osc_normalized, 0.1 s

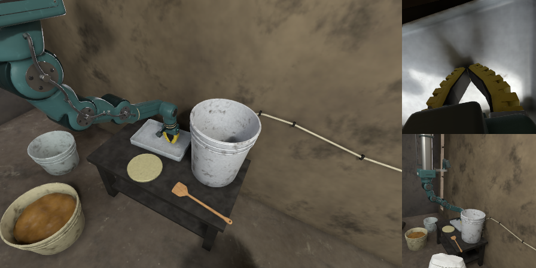R 478 -56 9, 11 0 -99, 8 -100 1, 0. Base. Camera -199 -479 829, 68 26 -69, 44 -89 10

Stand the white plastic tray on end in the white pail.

[0.002, 0.060, 0.000, 0.000, 0.000, 0.000, 0.99, 0.000, 0.000, 0.000]
